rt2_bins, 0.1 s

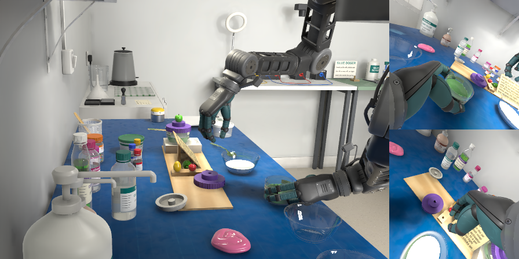R 345 -220 121, -13 -11 -98, 94 30 -16, 19, tips 15 30 124, 24 64 125, 6 63 125, -10 40 66. L 209 -31 25, 49 -74 -46, -84 -54 -2, 71, tips 15 -6 124, 24 -91 125, 6 -91 125, -10 -43 56. Base. Camera 584 889 433, -15 -96 -25, -99 14 3

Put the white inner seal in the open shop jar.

0 137 145 128 130 125 128 218 128 128 128 128 128 128 128 128 128 128 128 128 128 128 128 128 128 128 107 128 128 128 128 128 128 128 128 128 128 128 128 128 128 128
